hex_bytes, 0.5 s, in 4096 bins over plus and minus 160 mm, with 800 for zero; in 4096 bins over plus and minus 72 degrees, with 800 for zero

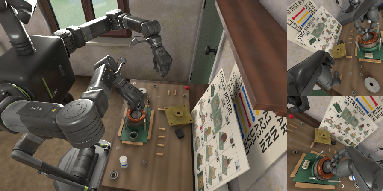R -57 611 548, -1 100 -1, 92 0 -40, 13, tips 15 32 125, 24 59 126, 6 61 125, -10 43 56, -22 42 51. L 63 580 735, 0 100 0, -53 0 85, 11, tips 17 -28 106, 17 -65 108, 6 -43 74, -10 -40 66, -21 -39 59. Base. Camera 744, -2 70 71, 100 3 0

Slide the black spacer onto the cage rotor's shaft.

8087FF992800800800FEA7F87F0809800800800800800800800800800800800800800800800800800800E0E800800800800800800800800800800800800800800800800800800
